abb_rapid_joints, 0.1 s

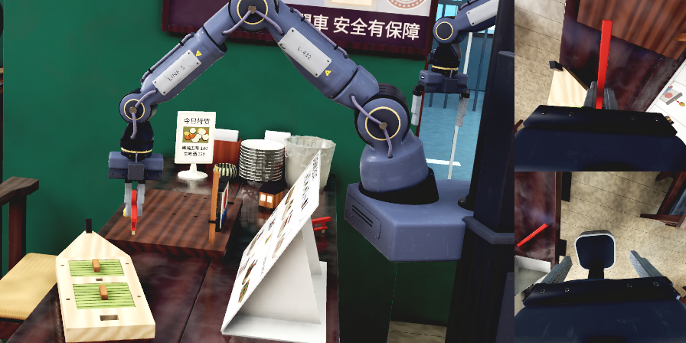R joints -26 20 2 113 -21 59 41, 367 -84 1059, 0 0 -100, 0 -100 0, 110. L joints 69 36 -5 81 -4 45 -77, 205 676 879, 0 0 -100, -11 -99 0, 11. Torso joints 579. Base. Camera -1474 885 1433, 93 -26 -26, -25 -97 8
T_ROB_R: MoveAbsJ [-26.2,20.4,1.8,112.6,-21.5,58.6,41.1], vmax, fine, tool0;
T_ROB_R: g_MoveTo 110.0;
T_ROB_L: MoveAbsJ [69.4,35.7,-4.8,80.6,-4.2,44.7,-76.6], vmax, fine, tool0;
T_ROB_L: g_MoveTo 11.2;
Set_torso [579.3];
Set_base [0.0,0.0,0.0];

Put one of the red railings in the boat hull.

T_ROB_L: MoveAbsJ [76.3,36.8,-3.8,75.9,-2.0,47.7,-82.3], vmax, fine, tool0;
T_ROB_L: g_MoveTo 0.0;
